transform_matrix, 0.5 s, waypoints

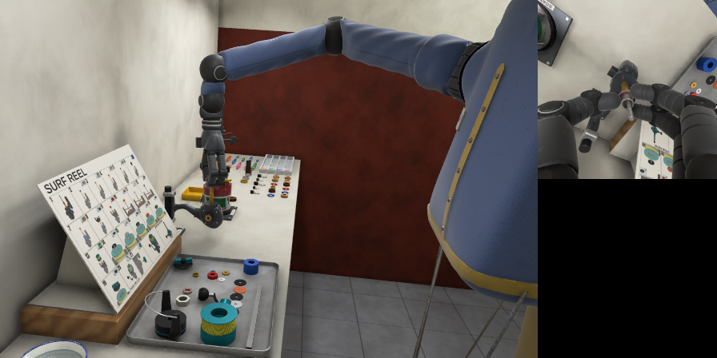R 765 -427 183, -6 7 -100, -60 80 10, 12, tips 0 -20 159, 15 12 160, -15 15 160. Base. Camera 376 808 578, 16 -95 -27, -98 -18 7
matrix: -0.801 -0.596 -0.059 0.765 -0.599 0.798 0.075 -0.427 0.003 0.095 -0.995 0.183; gripper: 0.012; thumb: 0.000 -0.020 0.159; index: 0.015 0.012 0.160; middle: -0.015 0.015 0.160
base: 0.000 0.000 0.000

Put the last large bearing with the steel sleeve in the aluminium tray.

matrix: -0.806 -0.589 -0.058 0.762 -0.592 0.803 0.072 -0.424 0.004 0.092 -0.996 0.248; gripper: 0.000; thumb: 0.000 -0.015 0.156; index: 0.015 0.011 0.159; middle: -0.015 0.009 0.157
